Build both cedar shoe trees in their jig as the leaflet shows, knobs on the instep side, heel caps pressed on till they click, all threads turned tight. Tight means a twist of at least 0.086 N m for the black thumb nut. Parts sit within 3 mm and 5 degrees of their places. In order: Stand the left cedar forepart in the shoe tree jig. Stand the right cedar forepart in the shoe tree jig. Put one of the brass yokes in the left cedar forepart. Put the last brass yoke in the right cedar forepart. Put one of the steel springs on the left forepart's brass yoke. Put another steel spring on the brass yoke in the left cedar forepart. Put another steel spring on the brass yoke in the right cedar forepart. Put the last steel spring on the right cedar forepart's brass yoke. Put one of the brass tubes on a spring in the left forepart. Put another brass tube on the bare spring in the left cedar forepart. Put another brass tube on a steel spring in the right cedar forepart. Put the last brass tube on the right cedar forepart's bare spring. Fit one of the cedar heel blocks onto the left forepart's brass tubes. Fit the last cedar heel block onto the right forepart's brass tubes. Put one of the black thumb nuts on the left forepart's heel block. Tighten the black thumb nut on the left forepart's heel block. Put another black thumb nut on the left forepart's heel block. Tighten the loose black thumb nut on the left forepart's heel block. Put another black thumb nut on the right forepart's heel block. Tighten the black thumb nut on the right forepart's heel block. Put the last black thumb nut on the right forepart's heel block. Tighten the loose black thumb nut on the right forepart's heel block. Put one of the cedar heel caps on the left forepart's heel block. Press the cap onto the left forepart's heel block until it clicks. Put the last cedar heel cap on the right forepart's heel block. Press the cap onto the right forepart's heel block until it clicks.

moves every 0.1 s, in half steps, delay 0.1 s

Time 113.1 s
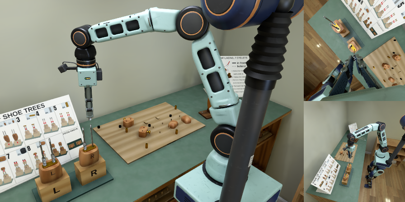C527 R444621456497600499473500596010e531534436

R502510501499500504500
R502510501499500504500
R503510500
R500512500499500502500
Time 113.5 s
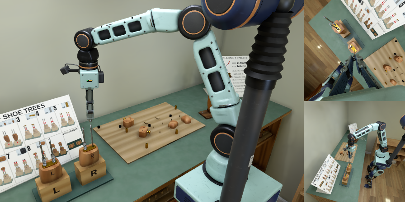C527 R445623456494600498473500596010e532533436

R500512500
R500512500
R500510500
R501510498
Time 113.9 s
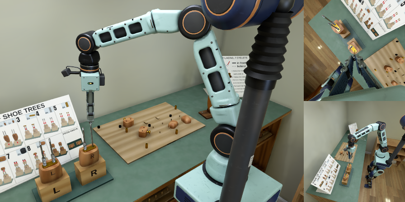C527 R445625456494600498473500596010e532533436

R503512500
R502512501
R502510501
R500510500
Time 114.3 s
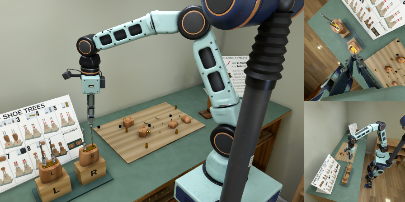C527 R445628456494600498473500596010e532534437

R500510500
R500510500
hold
hold
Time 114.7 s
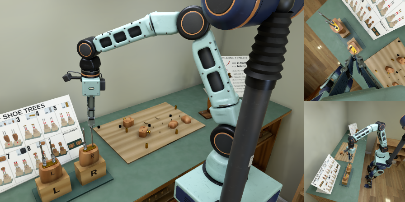C527 R445630456494600498473500596010e531534437

hold
R497508500502500494500
R494518498505500486500
R494534498
